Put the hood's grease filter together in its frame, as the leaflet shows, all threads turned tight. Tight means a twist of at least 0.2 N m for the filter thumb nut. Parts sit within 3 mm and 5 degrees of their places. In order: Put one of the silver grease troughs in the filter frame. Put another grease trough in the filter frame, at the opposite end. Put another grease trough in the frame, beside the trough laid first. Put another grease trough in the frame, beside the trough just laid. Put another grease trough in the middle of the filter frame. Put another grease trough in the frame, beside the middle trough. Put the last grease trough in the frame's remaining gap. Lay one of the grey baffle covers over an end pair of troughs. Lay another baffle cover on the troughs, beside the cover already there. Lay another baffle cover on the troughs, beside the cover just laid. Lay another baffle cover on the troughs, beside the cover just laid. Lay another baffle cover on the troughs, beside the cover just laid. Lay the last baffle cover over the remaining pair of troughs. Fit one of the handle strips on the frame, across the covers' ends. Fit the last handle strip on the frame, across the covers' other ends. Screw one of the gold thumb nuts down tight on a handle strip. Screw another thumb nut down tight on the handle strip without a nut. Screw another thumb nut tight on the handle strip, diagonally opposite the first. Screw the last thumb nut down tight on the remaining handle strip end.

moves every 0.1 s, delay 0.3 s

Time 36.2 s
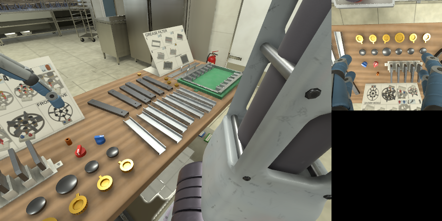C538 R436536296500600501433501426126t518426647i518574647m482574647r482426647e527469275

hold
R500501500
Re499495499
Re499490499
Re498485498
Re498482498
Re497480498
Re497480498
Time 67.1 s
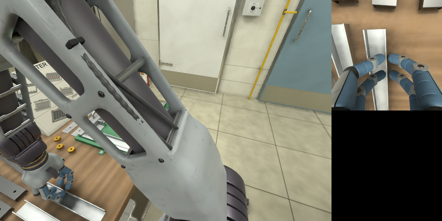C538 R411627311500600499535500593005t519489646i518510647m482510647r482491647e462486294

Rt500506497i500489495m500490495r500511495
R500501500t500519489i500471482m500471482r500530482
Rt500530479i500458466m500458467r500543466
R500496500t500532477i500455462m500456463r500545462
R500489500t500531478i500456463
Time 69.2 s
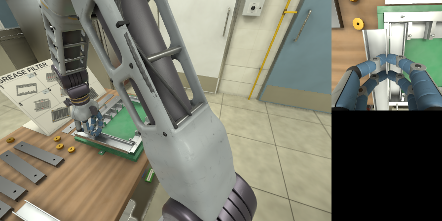C538 R426611364499600500534501594000t519494645i518506646m482506646r482495646e477485316

R505505519500499500500
R502502508
hold
hold
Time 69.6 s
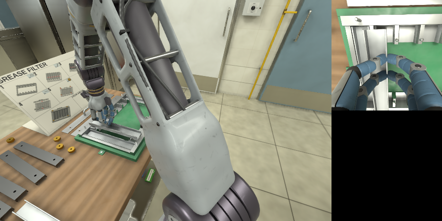C538 R431615382500600500534500594000t519494645i518506646m482506646r482495646e477491327

R497500501500501500500
R494500502500502501500
R495502501500502502500
R499503500501501502500
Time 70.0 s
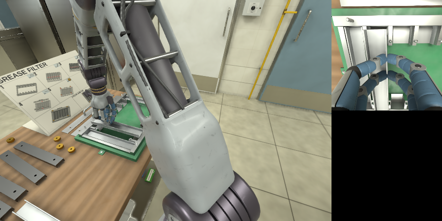C538 R432616384499600500533501594000t519494645i518506646m482506646r482495646e477492328

R501504500501500502500
R501504500501500502500
R502505499
R503505499
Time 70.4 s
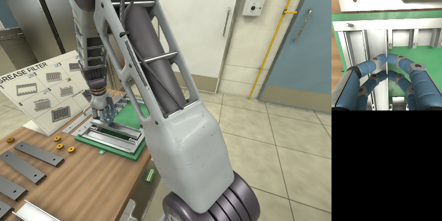C538 R430617385497600501535500594000t519494645i518506646m482506646r482495646e476492329

R502505499499500499500
R501505500499500498500
R500507500499500497500
R499508500499500497500
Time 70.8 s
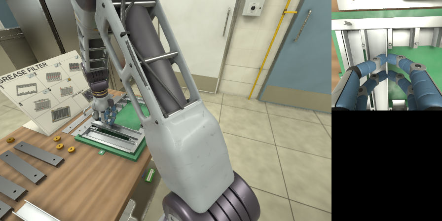C538 R431619385495600501535501594000t519494645i518506646m482506646r482494646e477492329

R499510500499500498500
R499510500499500498500
R500508501
R500507501
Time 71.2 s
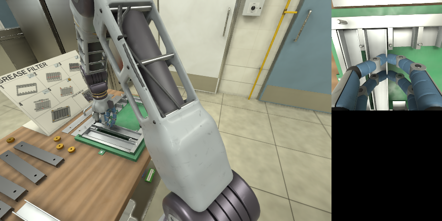C538 R431622384499600499535501594000t519494645i518506646m482506646r482494646e475495331

hold
hold
hold
hold
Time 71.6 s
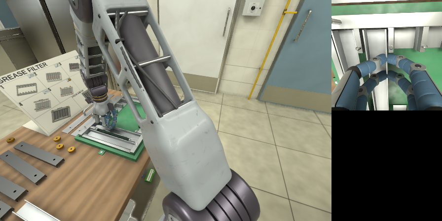C538 R431625385500600499535501594000t519494645i518506646m482506646r482494646e473497332

R500500500t500516491i500474485m500475485r500526485
Rt500501500i500499500m500499500r500501500
Rt500499500i500501500m500501500r500499500
hold
Rt500500499i500500499
Rt500500499i500500499m500500499r500500499
Rt500496499i500503499m500503499r500497499
Ri500504500m500504500
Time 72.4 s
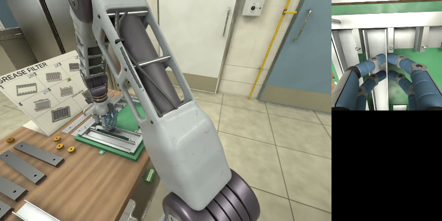C538 R431625385500600499535501594001t519492646i518509646m482509646r482492646e473497333

Rt500497500r500497500
Rt500499501r500497501
Rt500499501i500502501m500502501r500497501
hold
R500496500t500499501
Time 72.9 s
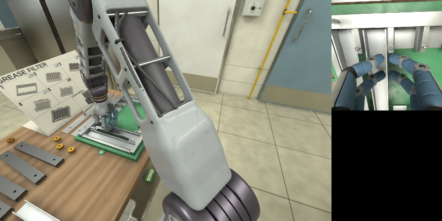C538 R431625385500600499535501594008t519488645i518512646m482512646r482489646e473497333

R500488501
R499476498t500499500i500501500m500501500r500499500
R498466494t500499500
R493465481
R488475463
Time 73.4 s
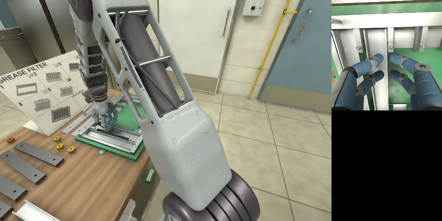C538 R431623385500600499535501594011t519487647i518513647m482513647r482487646e473496332

R483486447
R482495441
R481499440
R481500441
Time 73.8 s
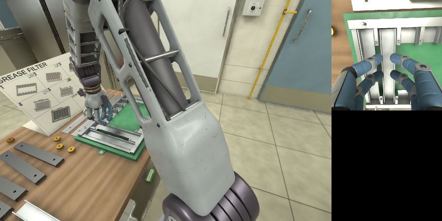C538 R428611377500600499535501594012t519486646i518514647m482514647r482486646e476489323

R481500441500501500500
R481501441
R481500440
R481500440
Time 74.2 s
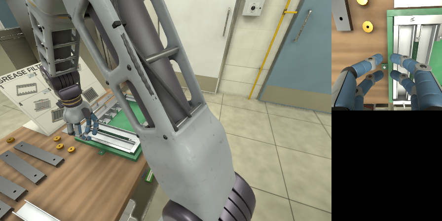C538 R420610353501600499535500594012t519486646i518514647m482514647r482486646e475484310

R481500440
R482501441
R482500443
R483500447
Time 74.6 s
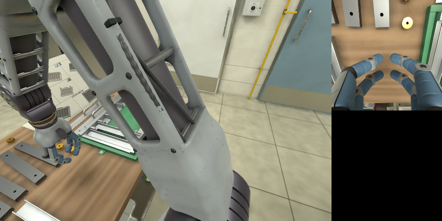C538 R412610329501600500536500593012t519486646i518514647m482514647r482486646e473482299

R486500456
R490501467
R494500480
R497500491
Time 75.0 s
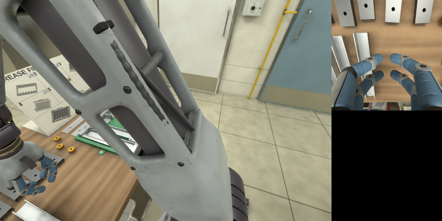C538 R405610306500600500536500593012t519486646i518514647m482514647r482486646e470481289

hold
hold
hold
R501507501
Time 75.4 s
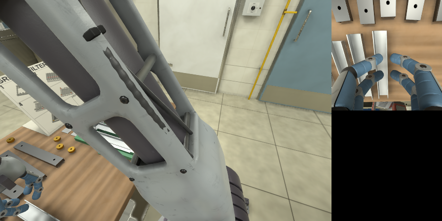C538 R402610296500600500536500593012t519486646i518514647m482514647r482486646e468482285

R501515501501500500500
R502525500
R502529500
R502528500
R501523500t500501500i500498500m500498500r500501500
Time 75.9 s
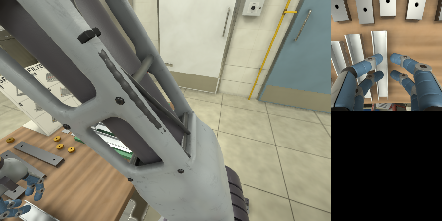C538 R402613296500600500536500593012t519486646i518514647m482514647r482486646e467483285

R500517500t500505500i500495500m500495500r500505500
R500514500
R500507500t500505500i500495500m500495500r500505500
R500504500t500505500i500495500m500495500r500505500
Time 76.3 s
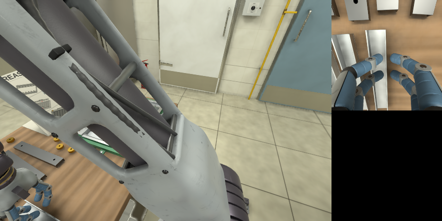C538 R403623296500600500536500593012t519486646i518514647m482514647r482486646e460487286

Rt500505500i500495500m500495500r500505500
Rt500501500i500499500m500498500r500501500
Rt500513493i500481490m500481490r500519490
Rt500525484i500464475m500464475r500535476
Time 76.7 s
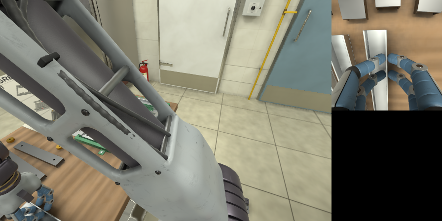C538 R403627296500600500536500593001t519491647i518509647m482509647r482491647e457489287

Rt500533475i500455461m500455461r500545462
R500496500t500532477i500456463m500456463r500543464
R500489500
R501478501t499530478
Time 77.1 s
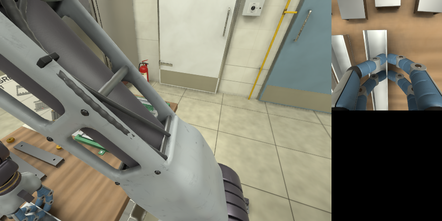C538 R403627296500600500536500593000t519494646i518507646m482506646r482494646e457489287

R501467502
R504463514
R509468532
R515479549
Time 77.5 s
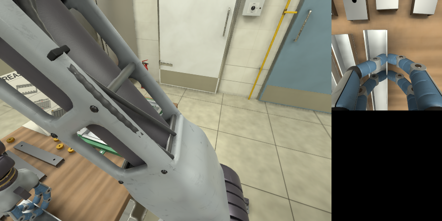C538 R403622297500600500536500593000t519495645i518506646m482506646r482494646e460487286

R518490557499499500500
R519498560
R519500561
R519500561501499499500
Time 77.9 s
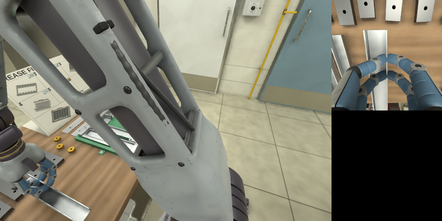C538 R407610311500600500536500593000t518495645i518507646m482506646r482494646e470481290

R520500562
R519500562501499500500
R519500561
R519500561
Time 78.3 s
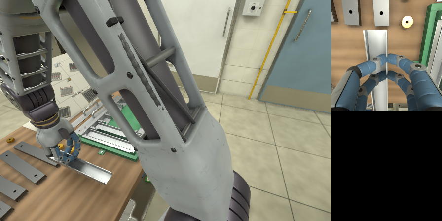C538 R415610335500600499535500594000t518495645i518506646m482506646r482494645e474482301

R520500561500499499500
R520501561
R519504561501499500500
R518507559501499500500
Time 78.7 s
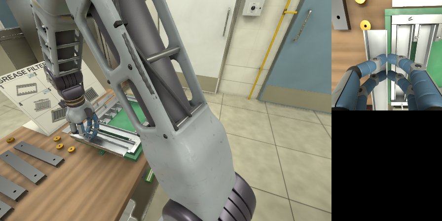C538 R424610360500600500534500594000t518495645i518506646m482506646r482494645e476484312

R517510555
R514511545
R511508533
R506505520
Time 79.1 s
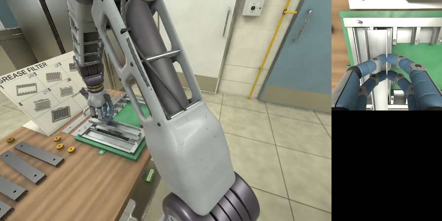C538 R431612385500600500533501595000t518495645i518506646m482506646r482494645e477490326

R503502509
hold
hold
hold
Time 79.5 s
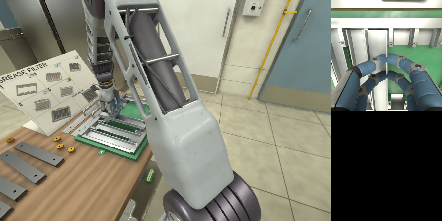C538 R436615397500600500533500595000t518495645i518506646m482506646r482494645e478496335

R498500499501501501500
R497500499501503502500
R497501499501502502500
R499503500501499502500
R500504500501499502500
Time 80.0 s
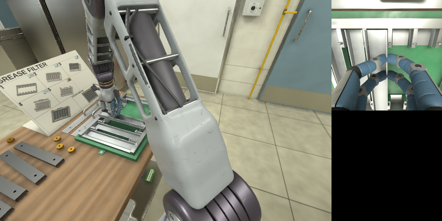C538 R435615397499600501533500594000t518495645i518507646m482506646r482494645e478496335

R501505500501500502500
R502505499500500501500
R504504499
R503504499499500499500
